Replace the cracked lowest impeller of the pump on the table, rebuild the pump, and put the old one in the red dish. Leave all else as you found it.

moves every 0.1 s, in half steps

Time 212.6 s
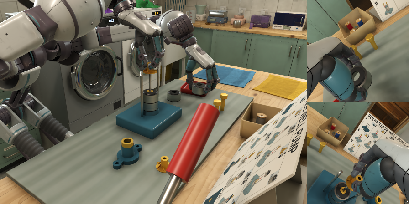C526 R498560448505600493582492443008t521545652i534571654m508574654e400541382 L549596488500600500419500558050t521478653i534407655m508408654e507557616

Rt500521492i497489496m500488494
hold
hold
R500520500
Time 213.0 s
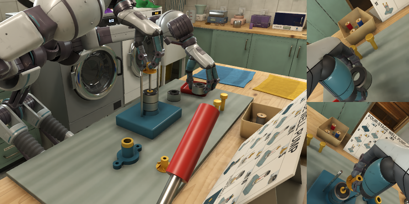C526 R498560448505600493582492443008t521544652i533571654m509574654e400541382 L549596488500600500419500558050t521478653i534407655m508408654e507557616

R500542500501500502500
R500560500502500504500
R502578499t503522492m499489496e494532487
R502586499e491532486
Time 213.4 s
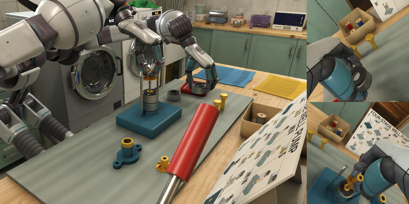C526 R498568448505600494582493443007t520546652i534572654m508575653e400544381 L549596488500600500419500558050t521478653i534407655m508408654e507557617

R500584500
R500576500
R500568500
R500550500
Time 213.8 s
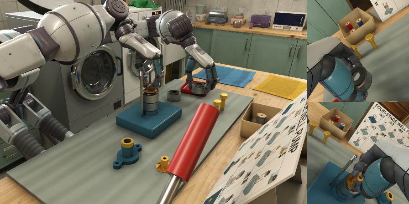C526 R498578448505600494582493443007t520546652i534572654m508575653e400549380 L549596488500600500419500558050t521478653i534407655m508408654e507557617

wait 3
Rt503515495i498491497m500491497
R501528497t501505498i499497499m500497499
Rt500499500i500501500m500501500
R502524499
R500504500t500499500i500501500
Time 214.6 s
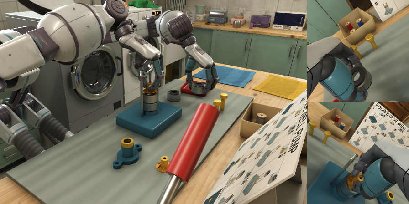C526 R498578448504600494582493443009t520546651i534574654m508577654e399549379 L549595488501600500419500558050t521478653i534407655m508408654e507557617

R501478497t500498501i500501501m500501500
R501442497t500497500i500503500m500502500 Lt503474494i497515497
R498410501t501491501i500508500m500507500e503458512 L498496501
R496400502t502486501i500511500m501510500e502450514 L489482496
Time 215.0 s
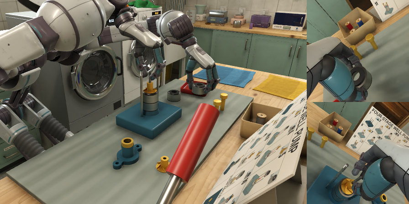C526 R498566447503600494582494443021t520539652i534579654m508582654e400545381 L549596488500600500419500558050t522478653i533407655m508408654e507557616

R499408498i500510500e501456513 L481470487
R503424479e494472505 L473454475
R507440457t500498500m501501500e484482499 L467448471
R510466436502500499500 L463440467
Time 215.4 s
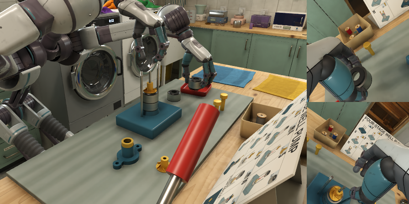C526 R499551442503600494582494443038t521529653i534587654m509588654e399538382 L544587484500600500419500558050t522478653i533407655m508408654e508553613

R512488422502500499500 L457432465
R515516407 L457432465e498454461
R517530402 L457432465
R517546402502500499500 L460432466
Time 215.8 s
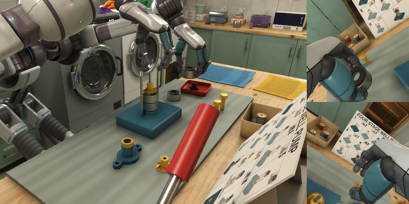C526 R502554424503600495582495443038t521529653i534587654m509588654e392542378 L535573476501600500419500558050t522478653i533407655m508408654e507544606

R515562409 L457434465
R513574419502500499500 L460432466
R513582428 L457434465e490452459
R512586431 L454438462
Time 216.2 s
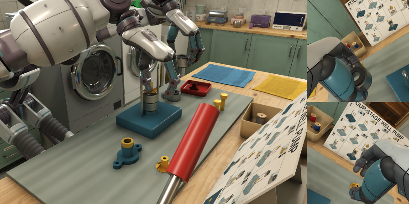C526 R505570408503600497582496444038t521529653i534587654m509588654e384552374 L527560469500600500419500558050t522478653i533407655m508408654e506537598

R511586433502500499500e465538485 L448446458t501474495m501512497
R511584433 L442458452
R512584431 L439470449
R511582433 L435484446
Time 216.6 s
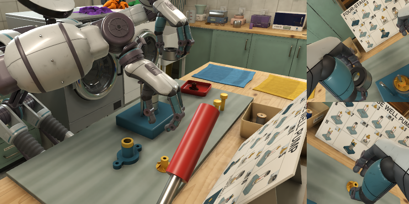C526 R507587394502600497582497444038t521529653i534587654m509588654e378560371 L515552460500600500419500558050t521478653i533407655m509408654e504530588

R511576438502500499500 L435492446e489476448
R509558452 L440498451e489480448
R505542467 L448498458e489482452
R501520484 L459500468e491488462
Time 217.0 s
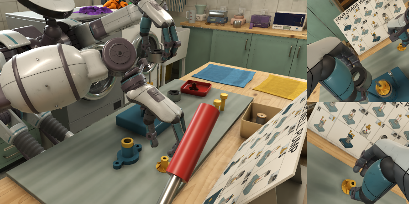C526 R509598385502600499582497443038t521529653i534587654m509588654e375565370 L503552450501600500419500558050t521478653i533407655m509408654e502526577

L469500477
R501500502 L479508483
L485512487
L492510493
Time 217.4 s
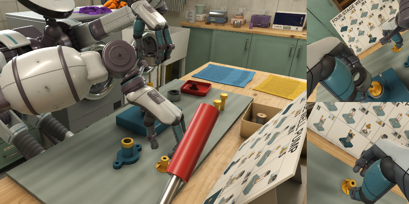C526 R509598385503600498582497443038t521529653i534587654m509588654e375565370 L499553447500600500419500558050t521478653i533407655m509408654e501525573

hold
R500500500
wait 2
R500510500t500503500i500497500m500497500 L501522502
R498520501t500505500i500496500m500496500 L501546502
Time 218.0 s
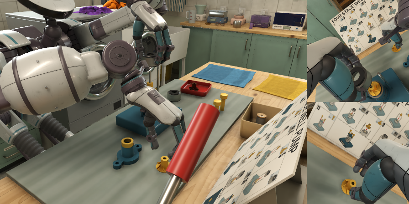C526 R509599385503600498582497444037t521530653i534587654m509587654e375566370 L499554446500600500419500558050t521478653i533407655m509408654e502526573

R498530501i500496500m500496500 L501570502e513530505
R500530500t500504500i500496500m500496500 L502578499e513532505
R500526500t500503500i500496500m500496500 L500576500e512532503
R500520500t500504499i499498499m500498499 L498568501e512532501
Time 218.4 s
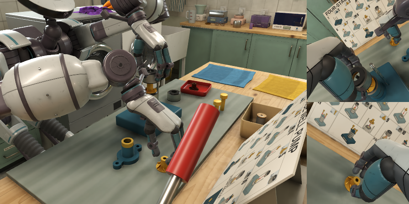C526 R509604385503600498582497443026t521535653i534581654m509582654e374568370 L499570447500600500419500558050t521478653i533407655m509408654e504532574

R500510500t500499500i500499500m500500501 L498546501e507520501
Rt500501500m499500500 L498534501
Rt501509498i500495499m499495499 L500522500
R499500498t500499500i500500501m500499500 L500516500
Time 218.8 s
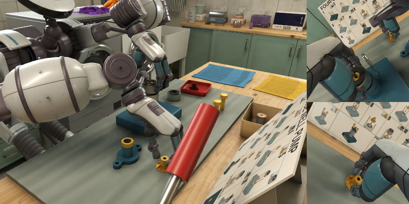C526 R509606385503600498582497443022t522538652i534580654m509580654e374568370 L499578447500600500419500558050t521478653i533407655m509408654e506536574

Rt500501500i500499500m500499500 L500508500
Rt500508498i499496499m500496499
Rt500498501i500501500m500501501
Ri500502501
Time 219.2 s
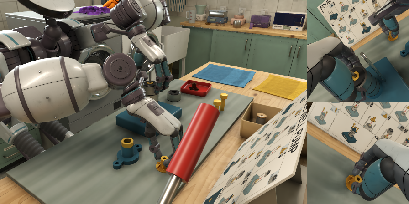C526 R508606385503600498582497443014t522542652i533577654m509577653e374568370 L499578447501600500419501558050t521478653i533407655m509408654e506537574

Rt500493502
Rt500497501i500501500m500497500 L500504500t500486498i499507499m500506498
R500502500m500495500 L500502500t499500500i500501500m500501500
Rm500494500 L500502500502500499500t500501500i500499500m500499500
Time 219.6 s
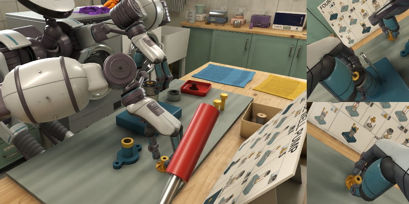C526 R508606385503600498582497443022t521536653i534580655m509577655e374568370 L499578447501600500419501558051t521479653i533407655m509408654e506537574

Rm500498500
Rt501511498i500496499m500497498 L500488500t501500500i500499500m500499500
Rt502520494i499491498m500493496 L500464500i500499500m500499500
Rt502526491i498488496m499490494 L500436500t500504500i500495500m500494500
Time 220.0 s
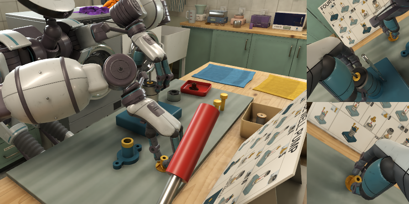C526 R509606385503600498582497444011t522543652i534577654m509573653e374568370 L499576447501600501419500558055t522481653i533405655m509406655e505535574

Rt501519493m499491496 L500414500t500508500i500491500m500491500e484456499
Rt500512496i499492498m500493497 L501404502t500510500i500489500m500489500e480450496
Rt500510497i499493498m500494498 L502406504t500507500i500493500e481454498
R500486500 L508424518t500503500e489470514
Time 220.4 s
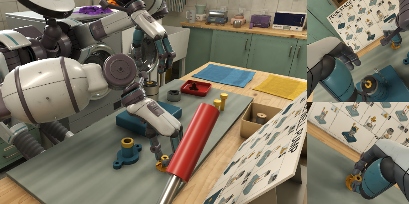C526 R508606385503600498582497443009t523545652i533576654m509573653e374568370 L499558447501600501419500558074t521490653i533395655m509395655e502527573

R500464500 L523444540e495480537
R501444502 L536468563e503496558
R502442504t500512496i499493498 L542488577e508510575
R501460502t500515495i499492498m500492497 L544512586e512526589
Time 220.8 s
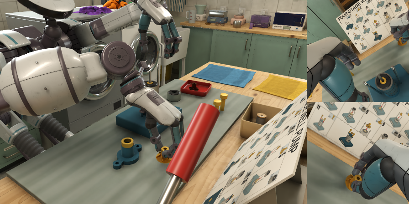C526 R508597385503600498582497443009t523545652i533576654m508572653e374565370 L505550458501600500419501558076t521490653i533394655m509394655e502525584

R500480500t500517494i499490497 L547530588e512534593
Rt500518493m500491496 L546550585e511544592
R500500500t500520493i498489496m499490496 L542568577e509548586
L535584567501498502500
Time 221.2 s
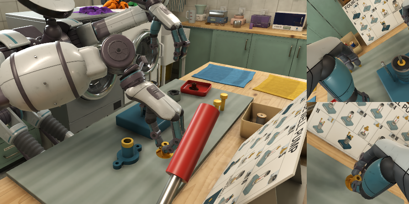C526 R508595385503600498582497443008t523545652i534575654m509572653e375565370 L514559475501600500419501558076t521490653i533394655m509394655e504533602

L530592556
L525598550501500502500
L526598547e502556556
L524596546e498552558
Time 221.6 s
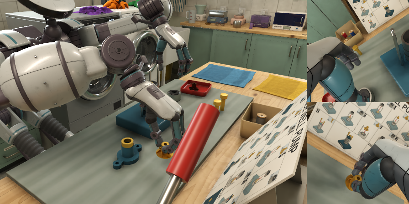C526 R508595385503600498582497443008t522545652i533575654m508572653e375564370 L520578485500600500418500558076t521490653i533394655m509394655e506546614

L523592545e496550554
L520578539e497544546
L516560530e495534533
L508538518e497520521
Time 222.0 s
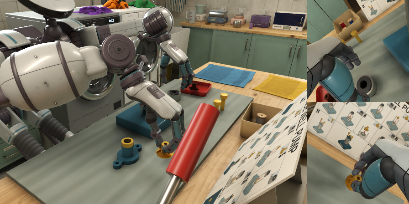C526 R508595385503600498582497444008t522545652i533575654m508572653e375564370 L524594493500600500418500558076t521490653i533394655m509394655e505554624

L503516507
L501504502
hold
hold
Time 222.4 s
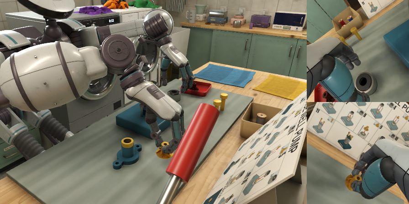C526 R508595385503600498582497443008t522545652i533575654m508572653e375565370 L524596494500600500418500558076t521490653i533394655m509394655e505555625

R497480517 L501514502t500498500i500501500m500502500
R494460534e511478504 L501528502t500494500i500505500m500505500
R492436554t500519493e516468506 L499538503
R490424564499500498500e519466507 L499538503498500501500i500505500m500505500
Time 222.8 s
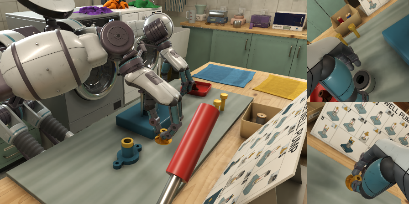C526 R507586392503600498582496443008t522545652i533575654m508572653e376561370 L525602495500600501418500558067t522485653i533398655m509398655e505557625

R488416569e524468509 L498534501t500501500i501500500m501500500
R486414570e527460512 L500526500t500494500i500503500m500503500
R487414572500500500500 L499516498t499500500i500501500m500502500
R487414572 L500506500t500499500m500501500
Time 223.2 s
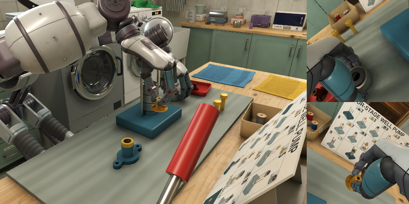C526 R505569407504600498582495443008t522545652i533575654m508572653e381554372 L524607494500600500418500558062t521483653i533401655m509401655e505560626

R488416574500500500500 Lt500490499i500506500m500506499
R488418574500500500500 Lt500499500i500501500m500501500
R486430584499500498500
R485446593t499518493i498489496e537456523 Lt500504500m500497500
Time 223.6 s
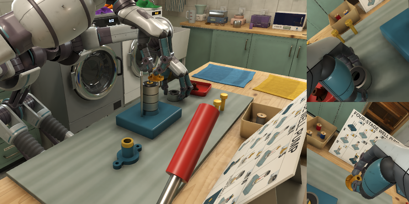C526 R502554423506600497582494443008t522545652i533575654m508572653e388546376 L524607495500600500418500558059t521481653i533402655m509403655e505560626

R482468601e537460523
R482484601500500500500 Lm500499500
R485496586
R489502567
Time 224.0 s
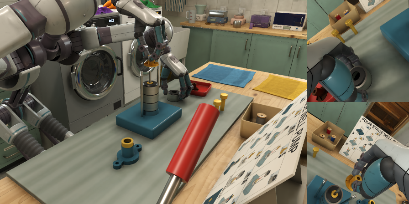C526 R499551441506600497582493443008t522545652i533575653m508572653e396539380 L524607495500600500418500558061t521483653i533402655m509401654e505560626

R492508545500500500500
R495514531
R498510514
R500504504
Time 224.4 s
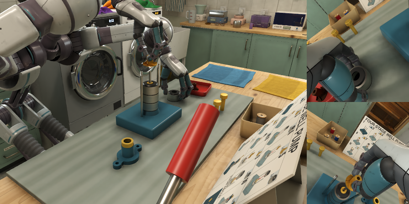C526 R498553447506600497582493443008t522545652i533575653m508572653e399539382 L524607495500600500418500558061t521483653i533402655m509401654e505560626

hold
hold
R500508500 L500502500t500496500i500504500m500504500
R500518500 L502502499t500495500i500505500m500505500
R500524500 Lt500495500i500505500m500505500
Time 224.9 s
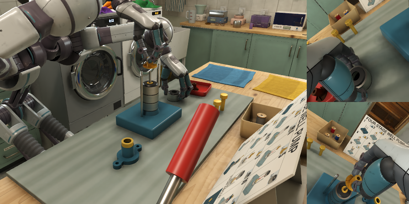C526 R498555447506600497582493443008t522545652i533575653m508572653e399539382 L525607494500600500418500558054t521480653i534405655m509405654e505560626

R500524500 Lt500496500i500501500m500505500
R500522500499500503500 Lt500501500i500499500m500501500
R500518500 Lt501491499i500505499m500504499
R501510502 L500502500t501481497i499511498m500508497
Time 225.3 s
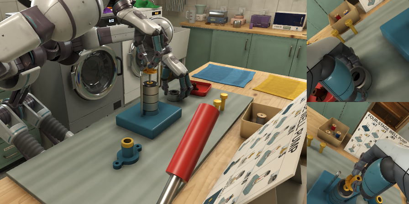C526 R498559447505600496582494443008t522545652i533575653m508572653e399541381 L525607494500600500418500558052t521479653i534406655m509407654e505560626

Lt502473495i499514498m500512497
R500500500
L500496500t502473495i499514498m499512497
L500476500
R500500500 L500452500
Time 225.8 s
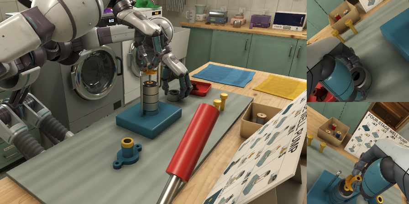C526 R498560447505600497582494443008t522545652i533575653m508572653e399542381 L525606494500600500418500558050t521478653i534407655m509407654e505560626

L499440498
L497446499
L498468501
hold
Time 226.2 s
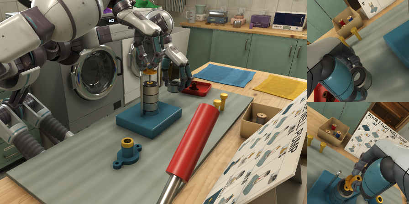C526 R498559447505600497582494443008t522545652i533575653m508572653e399542381 L524596494500600500418500558050t521477653i534407655m508408654e505556625

hold
hold
hold
R500518500
R500538500e493510494
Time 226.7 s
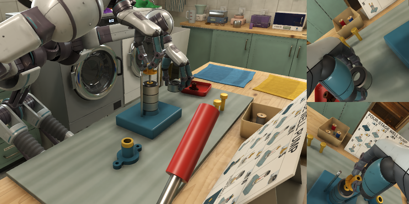C526 R498560447505600496582494443008t522545652i533575653m508572653e399542381 L524596494500600500418500558050t521477653i534407655m508408654e505556625

R500556500501500502500 Le498490501
R502566499
R502566499502500504500t499517494i498489496m501489495
R502556499
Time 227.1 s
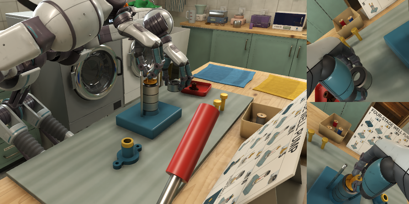C526 R498569447505600497582494443008t521545652i533574653m508572653e398546380 L524596495500600500418500558050t521477653i534407655m508408654e504555625

R500538500 L502500499
Rt503521492i498491497m499491496
hold
hold
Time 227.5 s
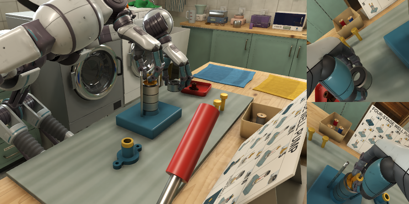C526 R497571447505600497582494443007t520546651i533575653m508573653e398546379 L524596495500600500418500558050t521477653i534407655m508408654e504555625

hold
Rt502510497i499495499m500494498
R504526498t500499500i500499500m500499500 Lt503474494i497514497m501512497
Ri500500499m501500500
R504520498t500498501i500500499m500501500
R504500498t500498501i500501500
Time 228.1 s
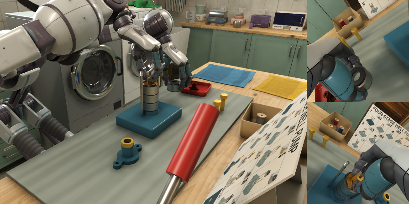C526 R497571447504600497582495443009t520546650i534577653m508574653e398547379 L524595495500600500418500558050t522477653i533407655m509408654e504555625

R504474498501500502500t500497501m500501500
R502440499t500494501i499505501m500505500
R497414497t501487501i500510501m501512500 L499494498
R493412485t501483501i500513501m501514501e493462508 L495480494500496500500
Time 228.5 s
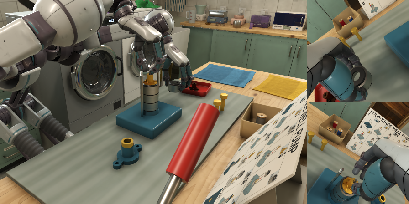C526 R498561447504600498582496443022t520538652i533582654m508580653e399542381 L525596494500600500418500558050t522477653i533407655m509408654e504555625

R490428469t501484501i500513501m501513501e480472500 L491466484500494500500
R486456445t500489500i500511500m500510500e464492488 L486450474502490499500
R481482425501500502500t500494500i500506500m500506500e451510479 L481438465502488499500
R475506408i500502500e436526470 L480426461500484500500
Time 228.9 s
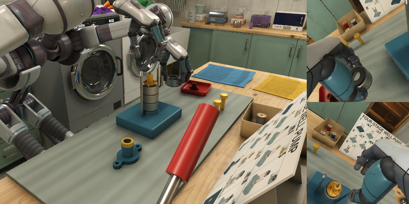C526 R495551437503600498582496443053t521522653i534596655m509594654e393540379 L522587490500600500415500553050t522477653i533407655m509408654e505549619

R472520401i500499500e425536466 L480422461500484500500
R473540402501500502500e426544468 L480420461499484498500
R475556408e428546472 L478422462502484499500
R481576421m500501500 L480420461502484499500
